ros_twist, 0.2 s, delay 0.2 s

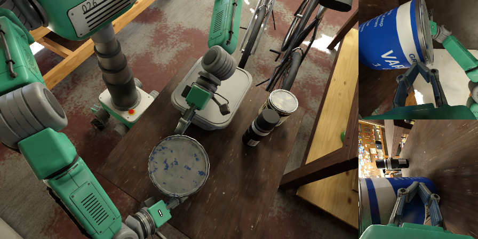R 673 -319 93, 27 85 -45, -28 -38 -88, 0. L 567 -196 217, 3 -84 -55, 11 -54 83, 0. Camera 701 -402 736, -27 40 -88, 80 60 2

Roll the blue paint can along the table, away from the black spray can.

right_twist: {linear: {x: -0.029, y: 0.037, z: 0.004}, angular: {x: -0.20, y: -0.04, z: -0.01}}
right_gripper: {position: 0.000}
left_twist: {linear: {x: -0.076, y: 0.074, z: -0.067}, angular: {x: 0.00, y: -0.01, z: -0.03}}
left_gripper: {position: 0.000}
